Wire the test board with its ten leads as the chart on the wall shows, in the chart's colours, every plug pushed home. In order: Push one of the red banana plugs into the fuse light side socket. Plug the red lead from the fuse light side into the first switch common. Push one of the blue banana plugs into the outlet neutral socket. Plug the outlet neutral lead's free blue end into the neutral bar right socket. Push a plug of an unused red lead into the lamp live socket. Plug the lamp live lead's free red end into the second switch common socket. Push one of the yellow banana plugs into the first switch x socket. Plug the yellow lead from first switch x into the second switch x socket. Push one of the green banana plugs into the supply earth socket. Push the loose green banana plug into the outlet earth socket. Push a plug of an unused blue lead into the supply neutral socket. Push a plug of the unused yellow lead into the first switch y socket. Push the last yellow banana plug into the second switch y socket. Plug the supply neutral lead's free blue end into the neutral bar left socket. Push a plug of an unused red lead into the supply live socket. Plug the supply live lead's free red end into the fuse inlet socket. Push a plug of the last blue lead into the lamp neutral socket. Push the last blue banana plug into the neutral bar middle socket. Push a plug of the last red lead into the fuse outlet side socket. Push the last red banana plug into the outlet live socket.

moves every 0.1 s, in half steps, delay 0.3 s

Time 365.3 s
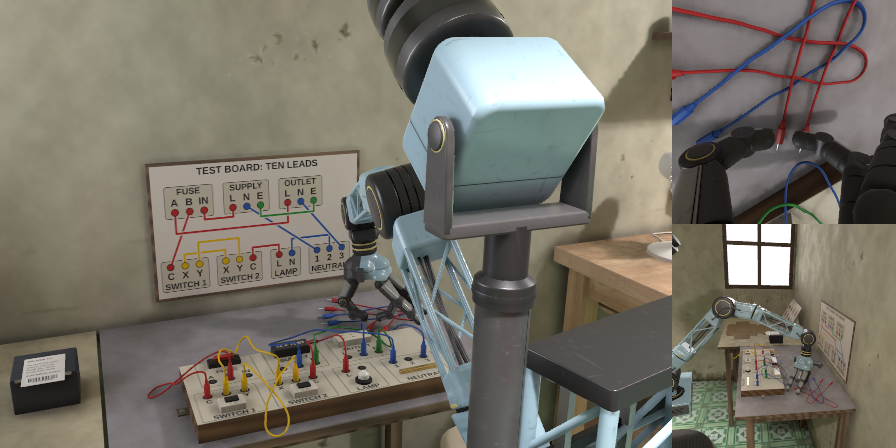C516 R525667623512599496595488470020t500477658i530625657m500520660r470624657e531564516

hold
hold
Rm500501501
hold
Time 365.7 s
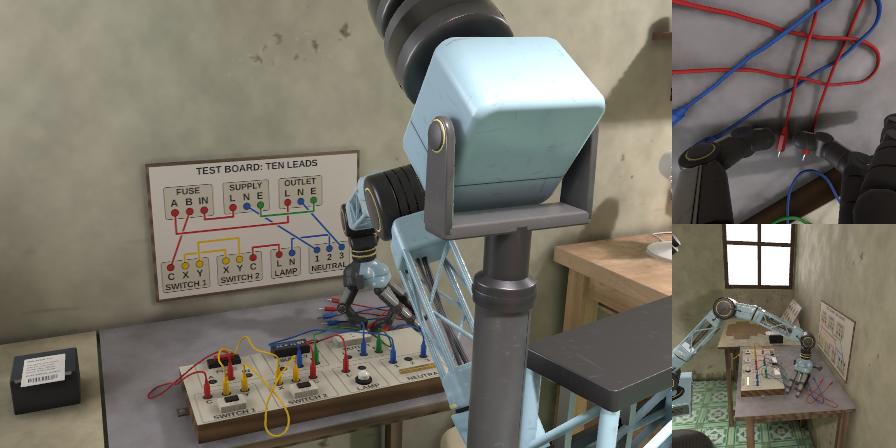C516 R525670623512599496595488470020t500477658i530625657m500520660r470624657e530565517

hold
R501500499
Rt500503500m500498500
Rt500505500m500496500
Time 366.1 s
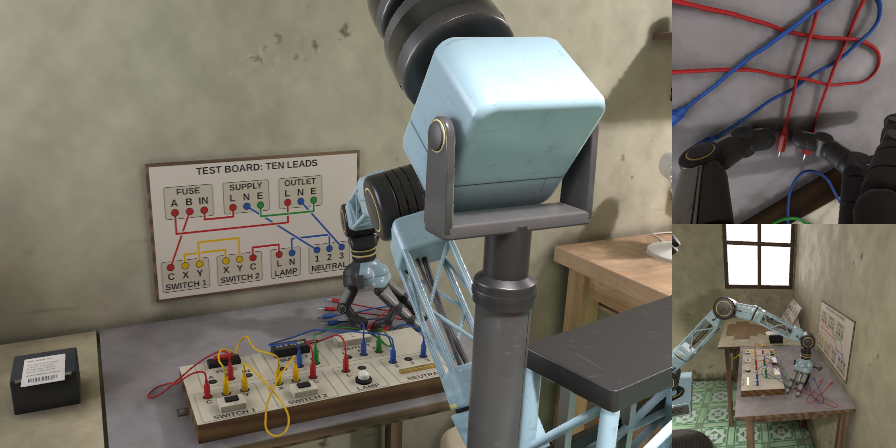C516 R525670623512599496595488470020t500477658i530625657m500520660r470624657e530565517

Rm500495500
Rt500504500m500496500
Rt500503500m500496500
Rt500503500m500496500
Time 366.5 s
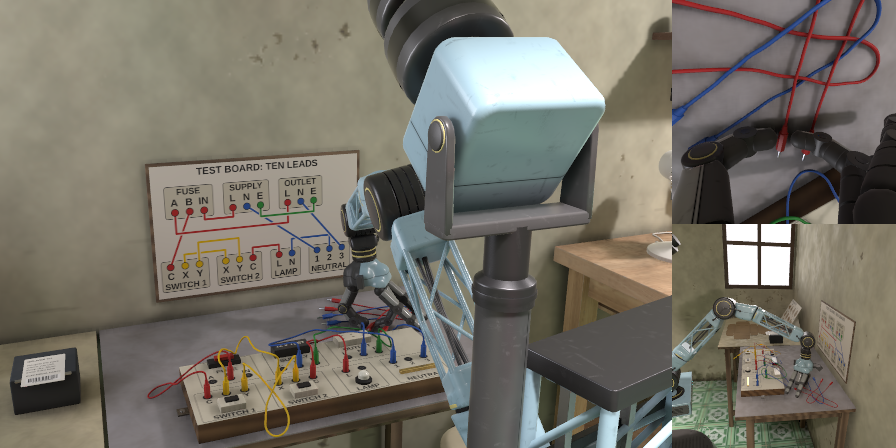C516 R525670623512599496595488470013t500481658i530625657m500517660r470624657e530565517

Rt500504500m500496501
Rt500500499i500499501m500499499
Rt500501498i500495504m500497497r500497502
Ri500493506m500496497r500493506
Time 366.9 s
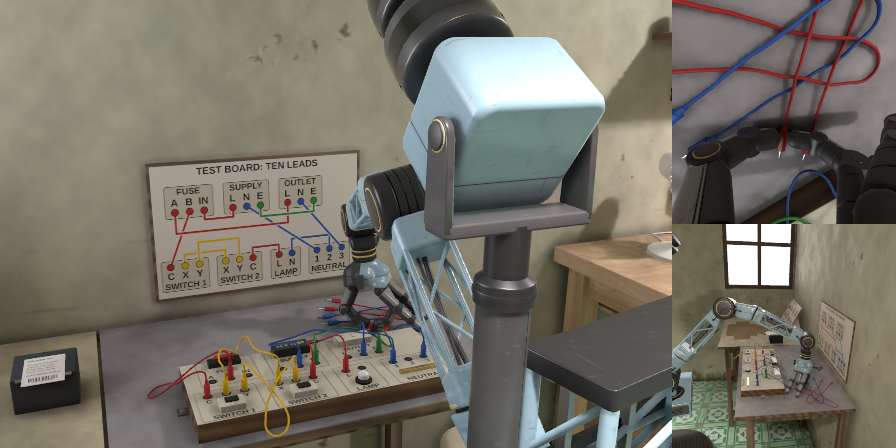C516 R525670623512599496595488470007t500483658i530625657m500513660r470624657e530565517

Rt500503499i500493506r500493506
Ri500492506r500492506
Ri500492506r500492506
Ri500492506m500496499r500493505
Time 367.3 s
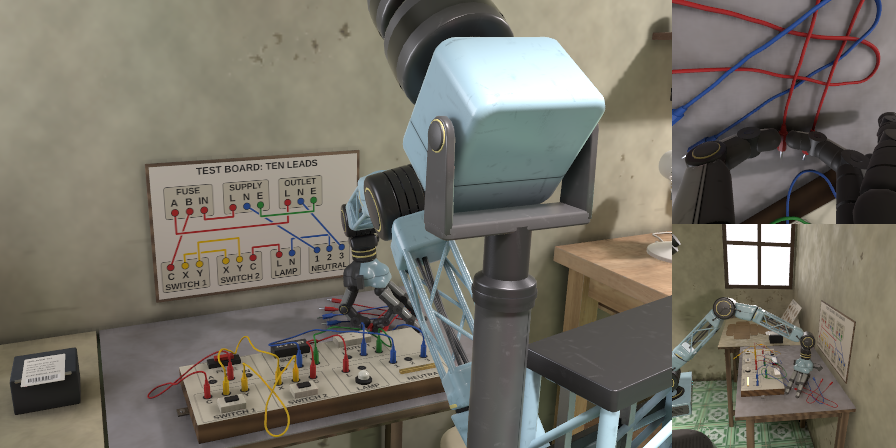C516 R525670623512599496595488470005t500484657i530620661m500512659r470620661e530565517

Ri500492505r500493505
Ri500495503m500495498r500495503
R500498500t500505497m500492496r500498501
Ri500497502m500491495r500499500
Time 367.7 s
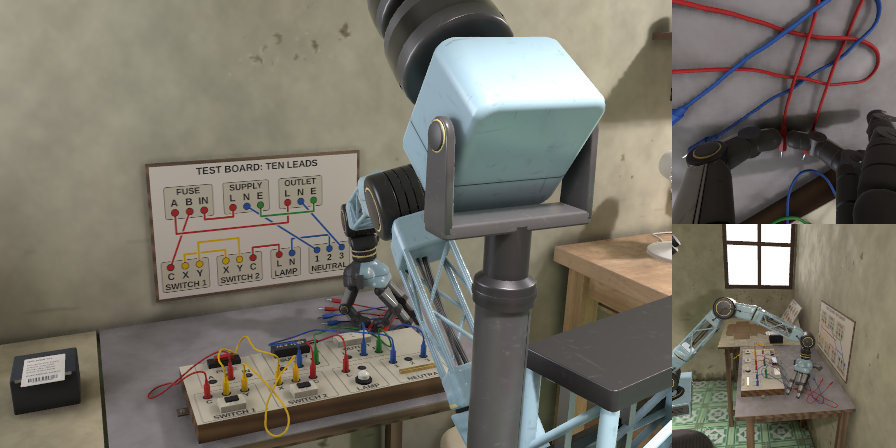C516 R525670623512599496595488470005t500484657i530610668m500512659r470611668e530565517

R500492500t500506497m500490495r500498501
R500486500t500507496i500497502m500489494r500496502
R500474500m500488494r500495503
R500468500t500508496i500498501r500495503
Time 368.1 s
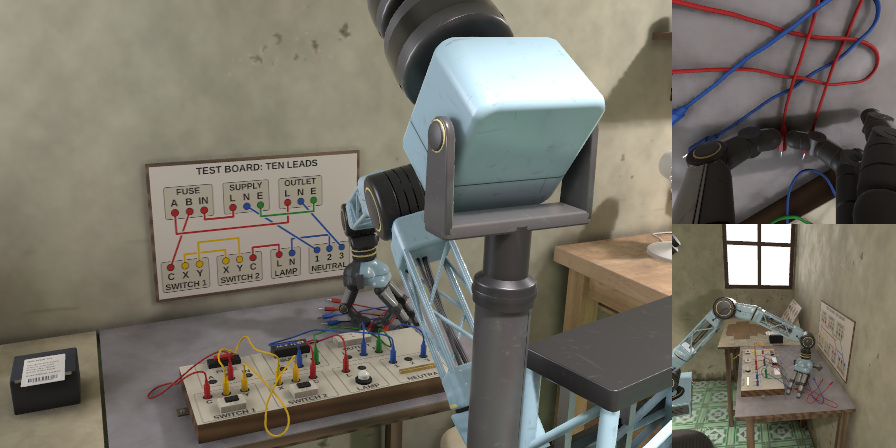C516 R525670623512599496595488470005t500484658i530605672m500512659r470606671e531565517

R500466500t500509495m500487493r500495502
R500468500i500498501m500486492r500496502
R500480500i500497501r500496502
hold
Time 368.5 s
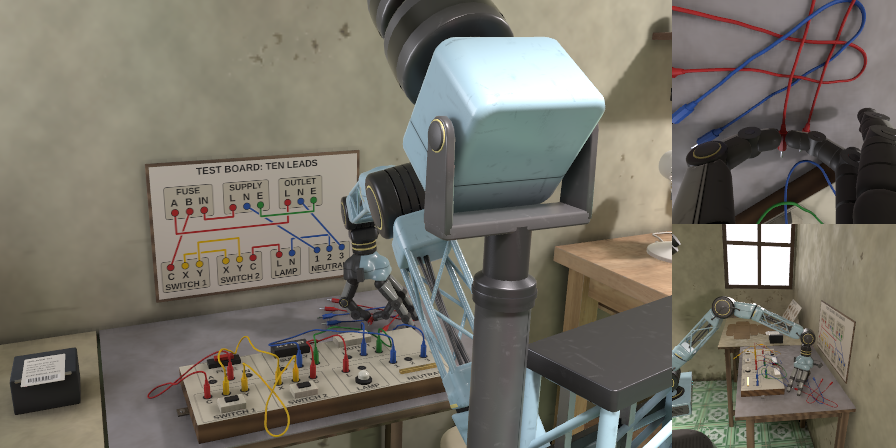C516 R525665623512599496595488470004t500484658i530602673m500512660r470601674e531564516

Ri500497501r500497501
Ri500496502
hold
R496492504501498504500t500510494i500497501m500485491
R487480510505498511500m500484491
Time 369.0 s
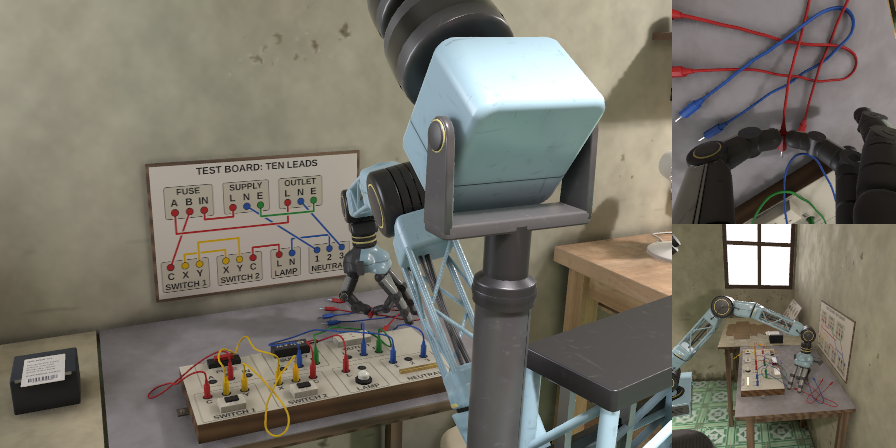C516 R525661623512599496595488470004t500484658i530598675m500512660r470595676e532563515

R480458514508500517500
R474436513514500517500
R473416515518500516500
R474402513522500512500
R477396514525502509500
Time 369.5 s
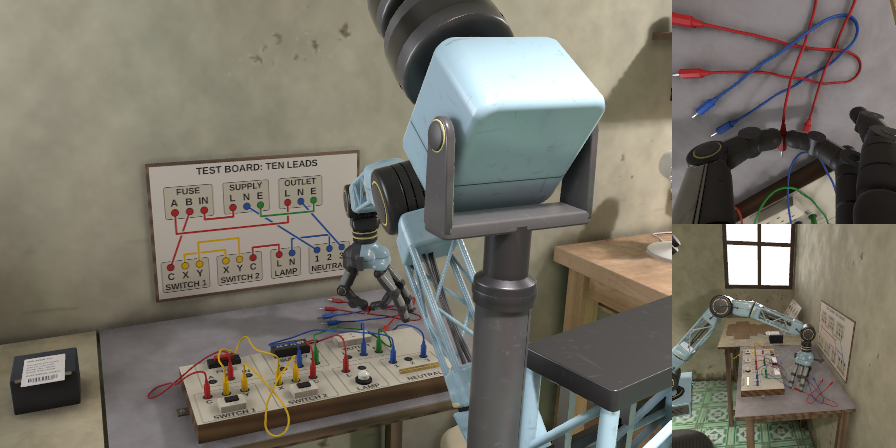C516 R523658624505600499595495471004t500484658i530594676m500512660r470595676e534561514

R478396512525502506500
R480394511525502506500
R481396512525502506500
R484394509525502506500
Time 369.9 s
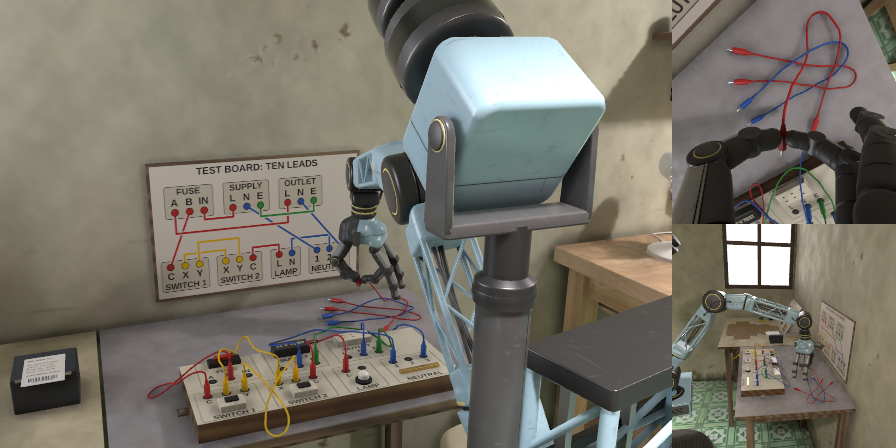C516 R517640628497599513595507470004t500484658i530595676m500512660r470595676e537555506

R486392508525500506500
R487392507527500508500
R487392507527502508500
R487394507527502508500
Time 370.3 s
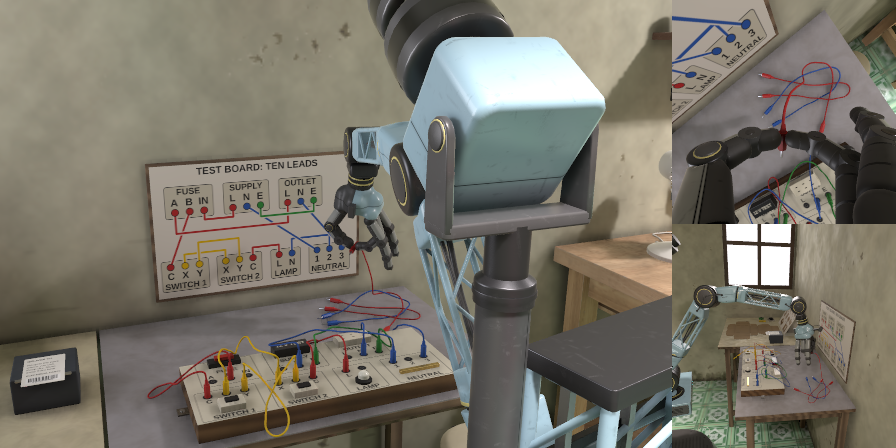C516 R514619630493595530594516471004t500484658i530595676m500512660r470595676e540549496

R487394507527502508500
R491394505525502506500
R494394503522500506500
R496400501520498506500
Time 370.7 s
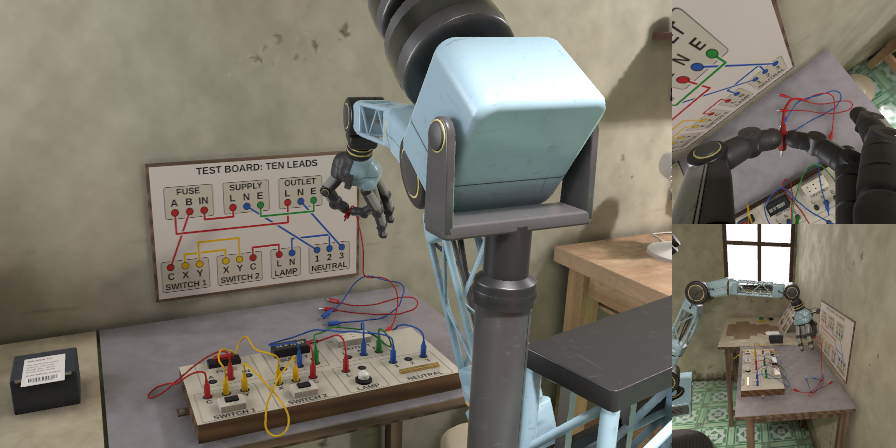C516 R511597632489588547593525474004t500484658i530595676m500512660r470595676e543544487

R500402503518498508500
R499402501517496506500
R499402501517496506500
R501402499517496506500
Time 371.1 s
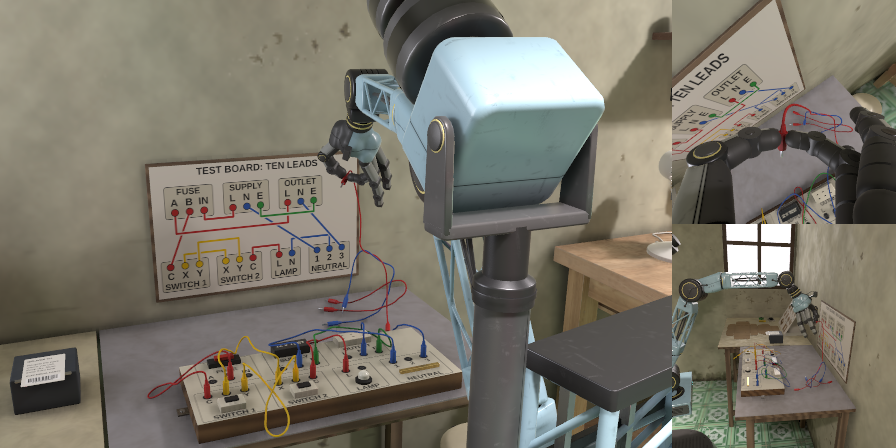C516 R510576633486579560592533478004t500484658i530595676m500512660r470595676e545541481

R501402499515496507500
R500410500514498506500
R499424501511498506500
R500448500510498504500
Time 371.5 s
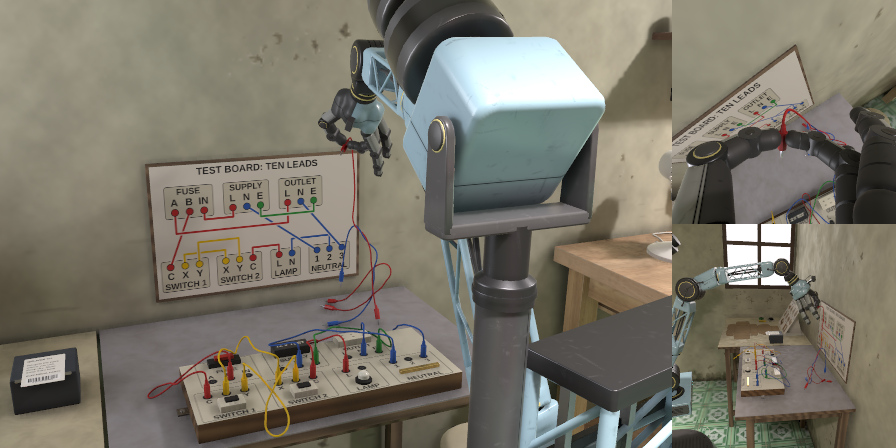C516 R510554633481570568591539485004t500484658i530595676m500512660r470595676e548540479

R501472501
hold
hold
hold
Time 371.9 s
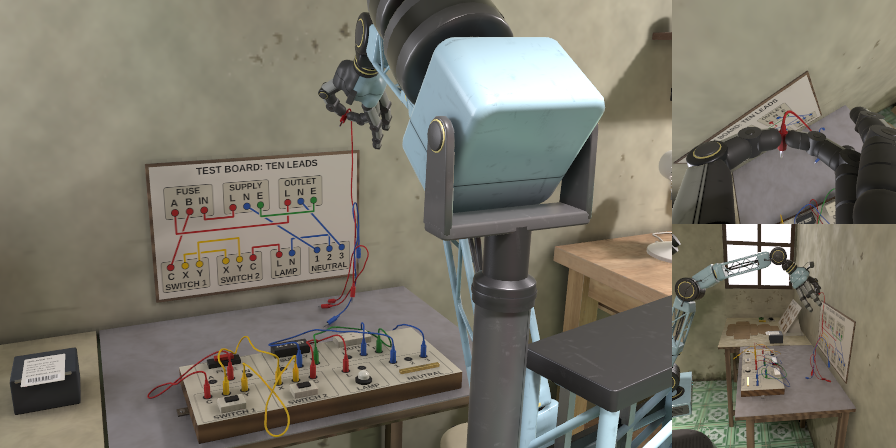C516 R509540633477564573590543490004t500484658i530595676m500512660r470595676e549540479

hold
hold
hold
hold
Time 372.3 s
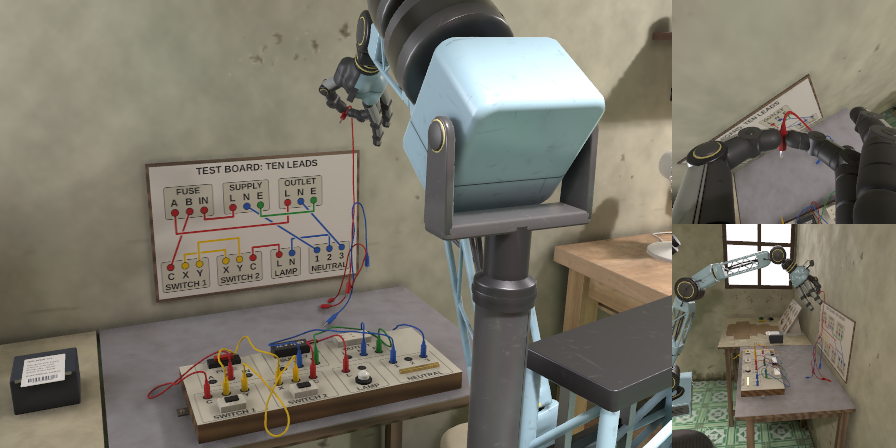C516 R509540634477564573589544490004t500484658i530595676m500512660r470595676e549540479

hold
hold
hold
hold
